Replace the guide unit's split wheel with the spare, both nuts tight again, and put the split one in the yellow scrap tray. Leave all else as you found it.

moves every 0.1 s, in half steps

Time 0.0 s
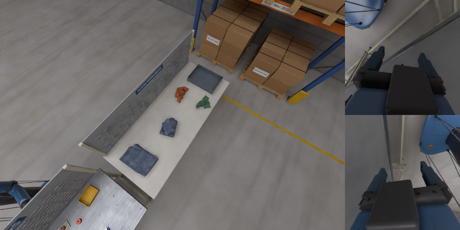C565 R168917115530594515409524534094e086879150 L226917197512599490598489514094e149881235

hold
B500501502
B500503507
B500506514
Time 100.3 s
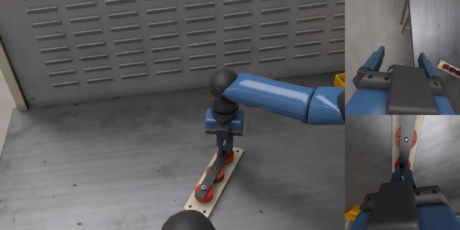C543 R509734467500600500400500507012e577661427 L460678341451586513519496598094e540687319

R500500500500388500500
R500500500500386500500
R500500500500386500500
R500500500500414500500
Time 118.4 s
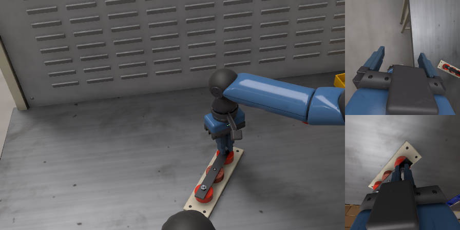C543 R509733467500600500585500553012e577661427 L460678341451586513519496598094e540687319

R500500500500386500500
R500500500500388500500
R500500500500388500500
R500500500500386500500
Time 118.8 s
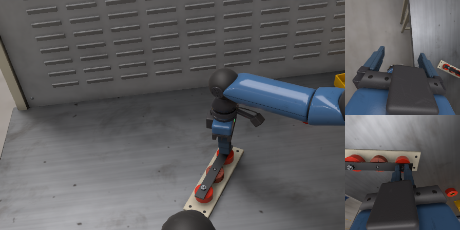C543 R509733467500600500514500599012e577661427 L460678341451586513519496598094e540687319

R500500500500386500500
R500500500500388500500
R500500500500388500500
R500500500500388500500
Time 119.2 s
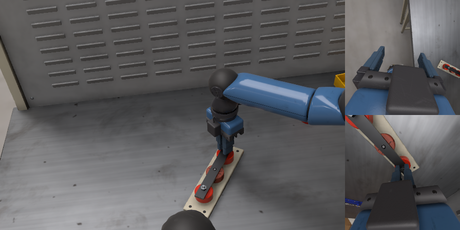C543 R509733467500600500433500574012e577661427 L460678341451586513519496598094e540687319

R500500500500388500500
R500500500500386500500
R500500500500386500500
R500500500500388500500
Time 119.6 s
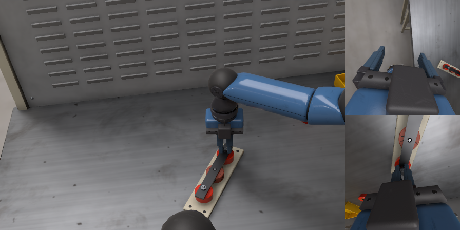C543 R509733467500600500400500496012e577661427 L460678341451586513519496598094e540687319

R500500500500388500500
R500500500500386500500
R500500500500394500500
R500500500500436500500
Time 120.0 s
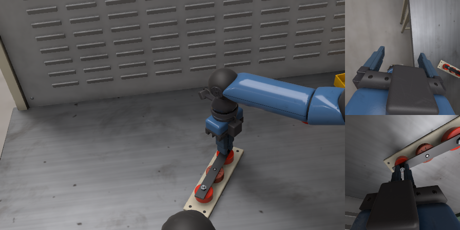C543 R509733467500600500433500426012e577661427 L460678341451586513519496598094e540687319

R500500500500478500500
hold
hold
R500500500500502500510
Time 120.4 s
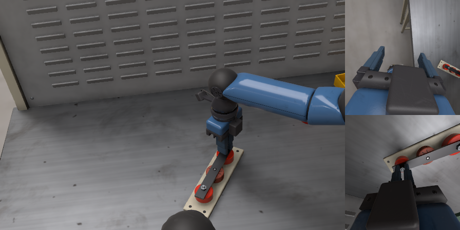C543 R509733467500600500436500423012e577661427 L460678341451586513519496598094e540687319

R500500500500502500509
hold
hold
hold
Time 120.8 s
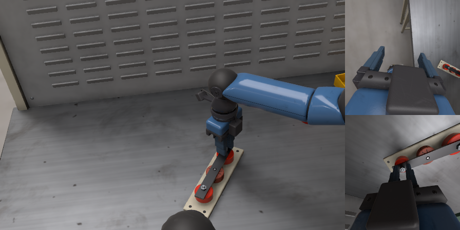C543 R509733467500600500435500424021e577661427 L460678341451586513519496598094e540688319

hold
R500498500500508500500
R500498500500548500500
R500500500500590500500
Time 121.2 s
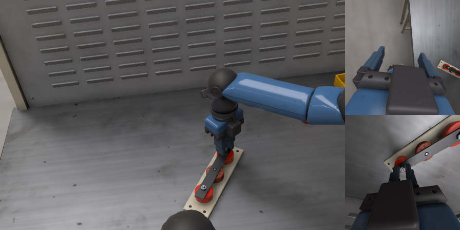C543 R509733467501600500418500443021e576660427 L460678341451586513519496598094e540687319

R500500500500608500500
R502498501500612500500
R503498500500614500500
R501500498500614500500
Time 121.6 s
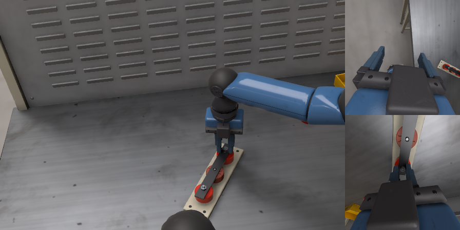C543 R509733467500600500403500526021e577661427 L460678341451586513519496598094e540687319

R500500500500612500500
R500500500500612500500
R500500500500612500500
R500500500501614498500
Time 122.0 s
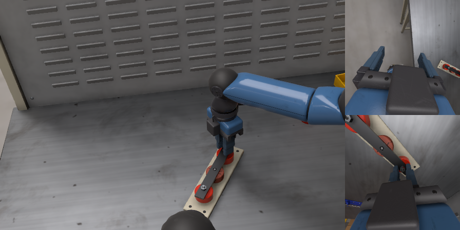C543 R509733467500600500457500590021e577661427 L460678341451586513519496598094e540687319

R500498500501614498500
R501498498500612500500
R501500498500612500500
R500500500500614500500
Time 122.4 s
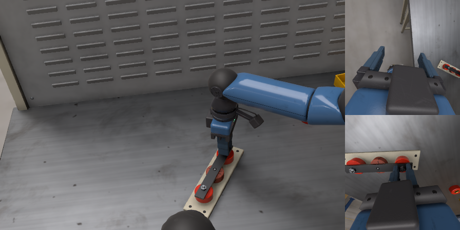C543 R509733467501600500542500591021e577661427 L460678341451586513519496598094e540687319

R500498500500612500500
R500500500500612500500
R500500500500614500500
R500498500500614500500
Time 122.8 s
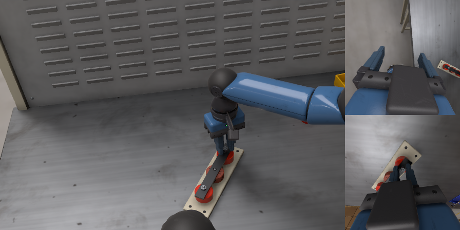C543 R509733467500600500597500526021e576660427 L460678341451586513519496598094e540687319

R500498500502612501500
R500500500502612501500
R501500498500612500500
R501500498500614500500
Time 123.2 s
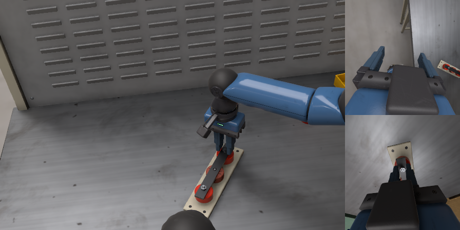C543 R509733467500600500582500443021e577661427 L460678341451586513519496598094e540687319

R500500500500614500500
R500500500500604500479
R500498500500564500500
R500498500500522500500
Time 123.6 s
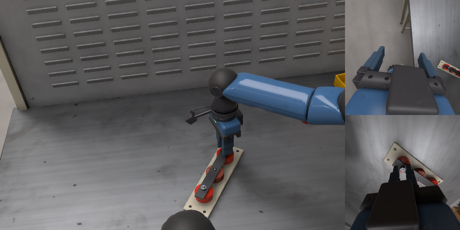C543 R509733467500600500534500406021e577661427 L460678341451586513519496598094e540687319

hold
hold
hold
R500500500500492500500
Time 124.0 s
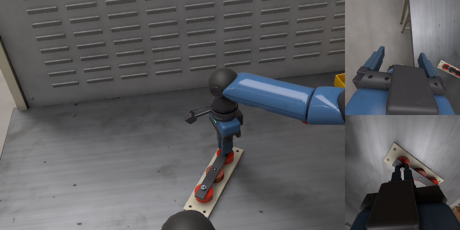C543 R509733467500600500535500406012e577661427 L460678341451586513519496598094e540687319

R500500500500452500500
R500500500500408500500
R500500500500390500500
R500500500500388500500
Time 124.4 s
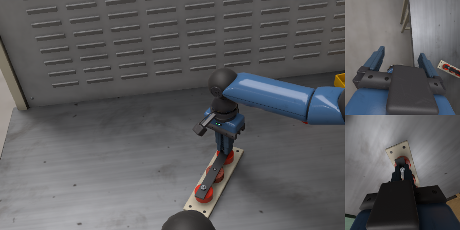C543 R509733467500600500586500449012e577661427 L460678341451586513519496598094e540687319

R502500501500388500500
R502500501500386500500
R500500500500386500500
R500500500500388500500
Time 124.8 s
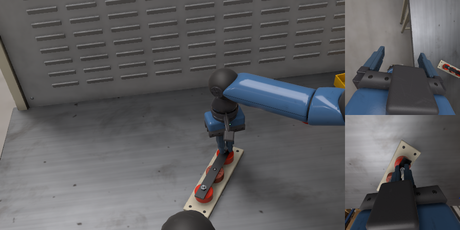C543 R509733467500600500594500534012e577661427 L460678341451586513519496598094e540687319

R500500500500388500500
R500500500498388499500
R500500500498386499500
R500500500500386500500
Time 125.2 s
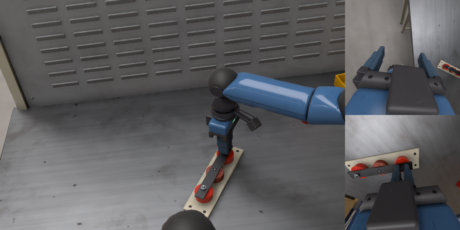C543 R509733467500600500534500594012e577661427 L460678341451586513519496598094e540687319

R500500500500388500500
R500500500500388500500
R500500500500388500500
R500500500500386500500
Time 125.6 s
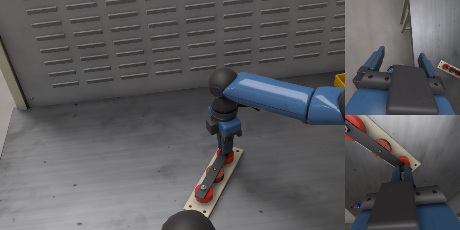C543 R509733467501600500451500587012e577661427 L460678341451586513519496598094e540687319

R500500500500386500500
R500500500500388500500
R500500500500388500500
R500500500500388500500
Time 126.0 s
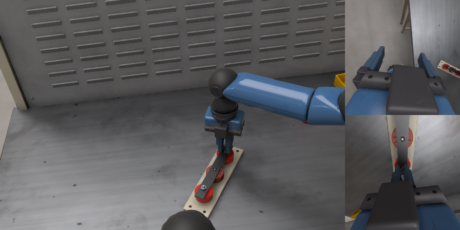C543 R509733467500600500402500518012e577661427 L460678341451586513519496598094e540687319

R500500500500388500500
R500500500500386500500
R500500500500386500500
R500500500498394499500
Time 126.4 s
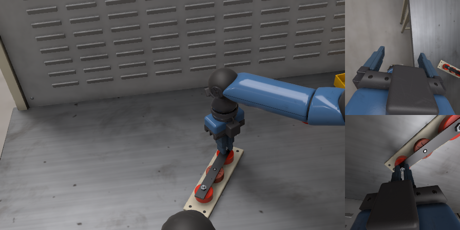C543 R509733467500600500422501437012e577661427 L460678341451586513519496598094e540687319

R500500500498436499500
R500500500499478502500
hold
hold
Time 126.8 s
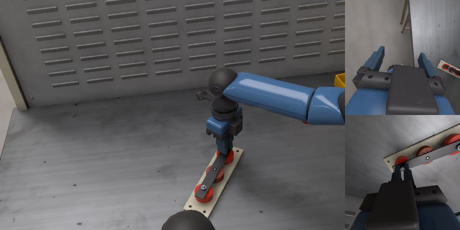C543 R509733467500600500436500423012e577661427 L460678341451586513519496598094e540688319

R500500500500502500510
R500500500500502500509
R500500500500500500500
hold
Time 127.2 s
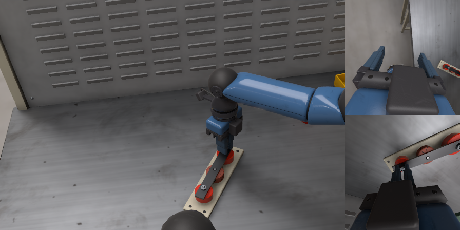C543 R509733467500600500436500423020e577661427 L460678341451586513519496598094e540687319

hold
hold
R500498500500506500500
R501498498500538500500
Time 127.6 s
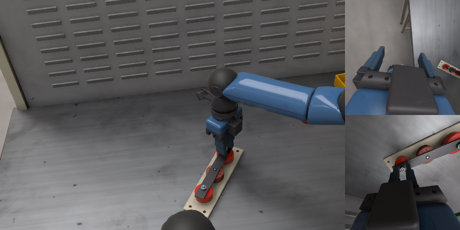C543 R509733467500600500431500428021e577661427 L460678341451586513519496598094e540687319

R501500498500574500500
R500500500500588500500
R500500500500590500500
R500500500500590500500
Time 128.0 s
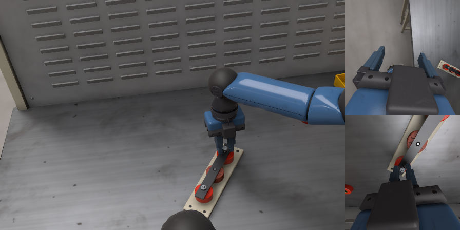C543 R509733467500600500401500486021e577661427 L460678341451586513519496598094e540687319

R500500500500584500500
R500498500500550500500
R502498501500516500500
hold
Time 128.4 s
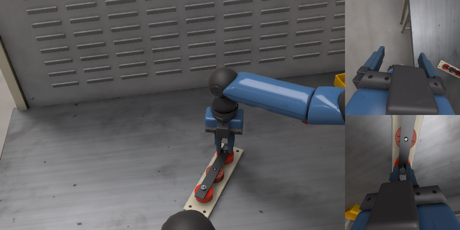C543 R509733467500600500402500518021e577661427 L460678341451586513519496598094e540687319

R501500498500500500479
hold
hold
hold
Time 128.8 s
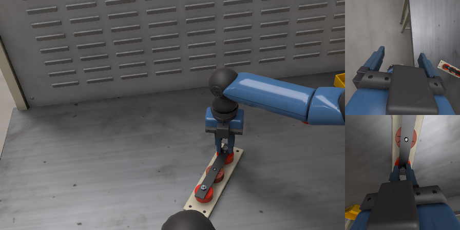C543 R509733467500600500402500518018e577661427 L460678341451586513519496598094e540687319

hold
hold
R500500500500494500500
R500500500500466500500
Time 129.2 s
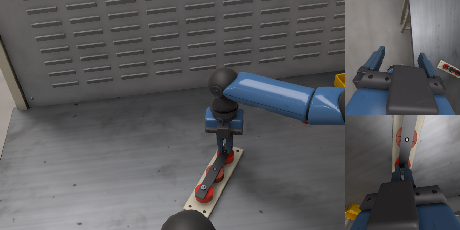C543 R509733467500600500401500512012e577661427 L460678341451586513519496598094e540687319

R500498500500438500500
R500498500500426500500
R500498500500428500500
R500498500500456500500
